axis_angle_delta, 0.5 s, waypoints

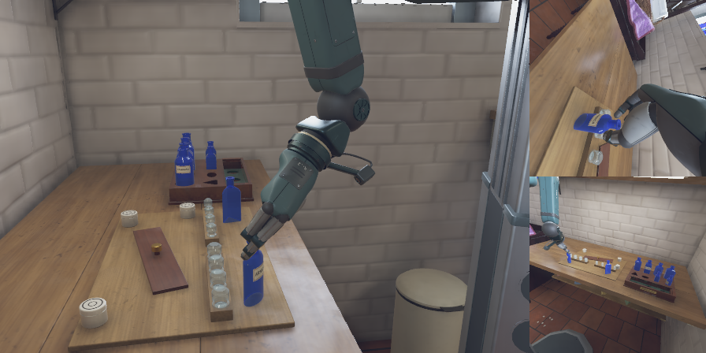R 320 307 897, 53 -3 -85, 5 100 0, 17, tips 15 24 125, 15 70 125, 7 44 74. Camera 145 840 1159, 28 -92 -28, -96 -29 0

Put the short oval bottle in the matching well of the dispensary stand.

position: 0.0 0.0 0.0; rotation: 0.56 0.44 0.70 0.1; gripper: 0.7; thumb: 0.0 0.8 0.0; index: 0.1 -0.7 0.1; middle: 0.0 0.0 0.0
